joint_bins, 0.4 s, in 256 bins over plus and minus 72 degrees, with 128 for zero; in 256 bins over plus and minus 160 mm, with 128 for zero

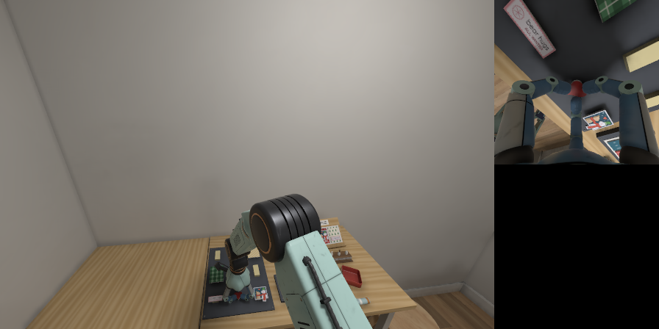R joints -3 40 99 0 35 79, 505 32 11, 0 1 -100, 25 -97 -1, 20, tips 0 -18 132, 16 9 132, -15 8 132. Torso joints 292. Base. Camera 58 175 739, 87 -35 -34, -37 -93 0

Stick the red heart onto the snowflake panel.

129 126 129 128 129 127 30 128 128 128 129 128 129 128 128 128 128 128 128 128
